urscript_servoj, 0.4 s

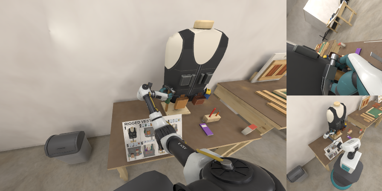R joints 39 10 74 102 103 -9, 533 -480 365, 38 -92 2, -89 -37 -25, 19, tips 15 34 121, 23 69 125, 6 68 124, -10 40 62, -21 39 56. Torso joints 408. Base. Head -25 39. Camera 75 -41 802, 70 -33 -64, -42 -91 0
servoj([0.6806, 0.1765, 1.2878, 1.7795, 1.7901, -0.1554])
rq_move(203)
set_thumb([0.015, 0.034, 0.121])
set_index([0.023, 0.069, 0.125])
set_middle([0.006, 0.068, 0.124])
set_ring([-0.010, 0.040, 0.062])
set_little([-0.021, 0.039, 0.056])
set_torso([0.408])
set_base([0.000, 0.000, 0.0000])
set_head([-0.4376, 0.6798])

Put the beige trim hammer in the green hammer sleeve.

servoj([0.6605, 0.1637, 1.3156, 1.7691, 1.7988, -0.1608])
rq_move(196)
set_thumb([0.015, 0.030, 0.123])
set_index([0.023, 0.067, 0.125])
set_middle([0.006, 0.066, 0.125])
set_ring([-0.010, 0.041, 0.059])
set_little([-0.021, 0.040, 0.053])
set_base([0.000, 0.000, -0.0001])
set_head([-0.4395, 0.6797])
